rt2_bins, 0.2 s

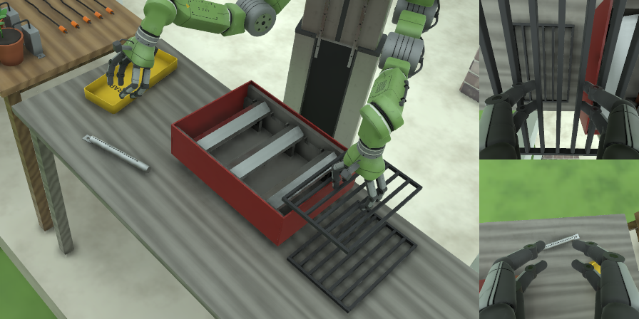R 448 -468 232, 39 -29 -87, -47 -88 8, 41, tips 18 -29 147, 18 28 146, -18 29 146, -18 -28 146. L 504 204 204, -1 -1 -100, -41 -91 1, 67, tips 18 42 146, 18 -41 146, -18 -41 146, -18 42 146. Base. Camera 1490 209 1263, -66 -20 -73, -37 92 8

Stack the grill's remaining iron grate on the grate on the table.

0 128 128 128 128 128 128 171 128 128 128 128 128 128 128 128 128 128 128 128 140 153 110 128 128 128 150 128 128 128 128 128 128 128 128 128 128 128 128 128 128 128
